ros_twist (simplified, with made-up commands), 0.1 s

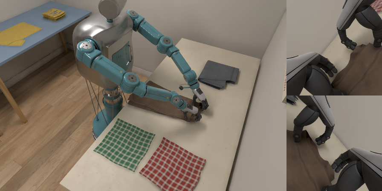R 693 -55 808, 13 5 -99, 94 32 14, 48, tips 15 15 124, 21 78 125, 4 78 125. L 702 67 808, 13 -5 -99, -93 33 -14, 49, tips 15 -15 125, 21 -79 125, 4 -78 125. Base. Camera 832 -942 1852, -35 62 -71, 87 49 0

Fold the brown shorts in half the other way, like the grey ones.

right_twist: {linear: {x: 0.024, y: -0.006, z: 0.004}, angular: {x: 0.03, y: -0.16, z: 0.00}}
right_gripper: {position: 0.047}
right_thumb: {thumb_x: 0.000, thumb_y: 0.000, thumb_z: 0.000}
right_index: {index_x: 0.000, index_y: 0.000, index_z: 0.000}
right_middle: {middle_x: 0.000, middle_y: 0.000, middle_z: 0.000}
left_twist: {linear: {x: 0.018, y: -0.006, z: 0.002}, angular: {x: -0.05, y: -0.12, z: 0.08}}
left_gripper: {position: 0.047}
left_thumb: {thumb_x: 0.000, thumb_y: 0.000, thumb_z: 0.000}
left_index: {index_x: 0.000, index_y: 0.000, index_z: 0.000}
left_middle: {middle_x: 0.000, middle_y: 0.000, middle_z: 0.000}
cmd_vel: {linear: {x: 0.000, y: 0.000}, angular: {z: 0.00}}
